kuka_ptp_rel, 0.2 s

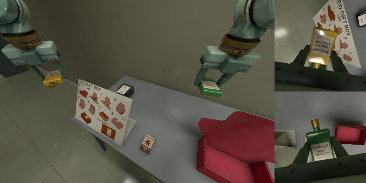R joints 140 61 -105 119 152 -121 118, 398 -286 410, 14 -4 -99, -34 -94 -1, 58. L joints 136 49 -110 97 147 -116 103, 492 288 414, 13 5 -99, 34 -94 -1, 58. Torso joints 337. Base. Camera 152 -9 602, 76 -7 -65, -9 -100 0

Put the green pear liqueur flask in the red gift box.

R: PTP_REL {A1 0.06, A2 0.10, A3 0.00, A4 0.08, A5 0.04, A6 -0.04, A7 0.02}
R: GRIP(47.5)
L: PTP_REL {A1 0.08, A2 0.01, A3 -0.01, A4 0.10, A5 0.04, A6 -0.01, A7 0.09}
L: GRIP(47.4)
SET_base({forward -30.0, left -25.9, turn_left -5.10})
